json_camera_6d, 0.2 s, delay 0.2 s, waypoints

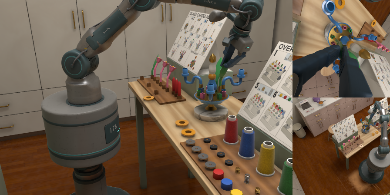R 312 -131 1190, -17 69 70, -41 -70 59, 5. Base. Camera 1330, -5 -93 -36
{"arm": {"position": [0.312, -0.131, 1.190], "rotation": [-0.899, 0.189, -0.396, -0.406, -0.699, 0.589], "gripper": 0.005}, "base": [0.000, 0.000, 0.000]}

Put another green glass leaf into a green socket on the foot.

{"arm": {"position": [0.313, -0.116, 1.197], "rotation": [-0.895, 0.198, -0.399, -0.414, -0.698, 0.584], "gripper": 0.000}, "base": [0.000, 0.000, 0.000]}
